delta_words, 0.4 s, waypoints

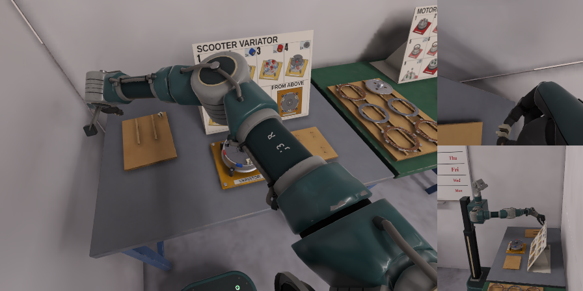R -356 467 503, 14 86 48, -96 -1 30, 6, tips 15 31 124, 16 60 125, 7 45 63, -10 43 56, -22 41 51. Base. Camera 554, 0 80 61, 100 0 0

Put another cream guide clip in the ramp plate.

R right 4 up 1 near 1 cw 1 close 6t502507498i501493498m500500500r500500501l500500500 B500500500
